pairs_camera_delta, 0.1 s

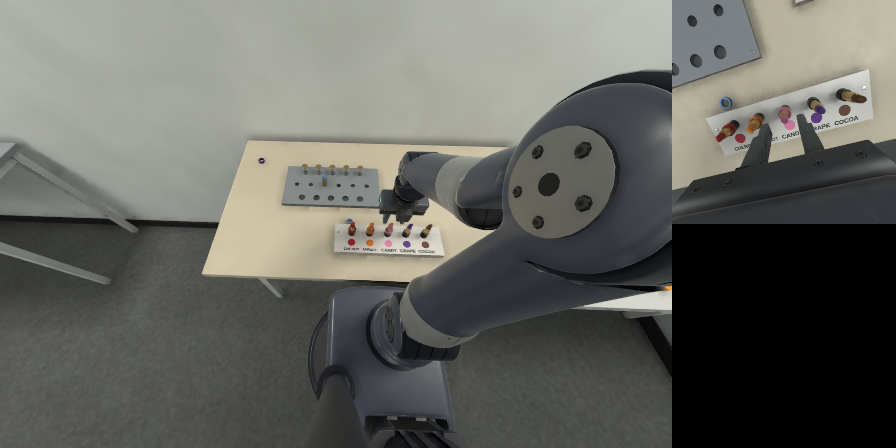R 166 -13 644, 0 41 91, 100 3 -2, 38. Base. Camera 664, 0 -50 -87

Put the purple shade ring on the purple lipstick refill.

position x=+2 y=+0 z=+0 rotation rx=-0.1 ry=-0.1 rz=+0.0 | base forward=+0 left=+5 turn_left=+0.0
